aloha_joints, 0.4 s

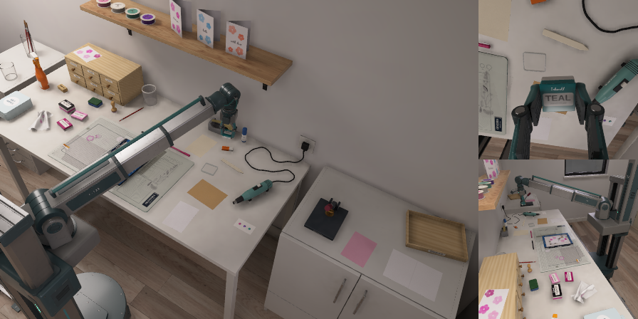R joints 22 105 199 200 0 -105 -37, 821 -313 1007, 0 0 -100, 26 -96 0, 39. Torso joints 528. Base. Camera -398 -1046 2303, 61 33 -72, 53 -85 6
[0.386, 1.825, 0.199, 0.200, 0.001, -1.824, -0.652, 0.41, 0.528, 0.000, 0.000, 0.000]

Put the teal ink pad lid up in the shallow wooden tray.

[0.389, 1.837, 0.204, 0.205, 0.000, -1.835, -0.664, 0.00, 0.528, 0.000, 0.000, 0.000]
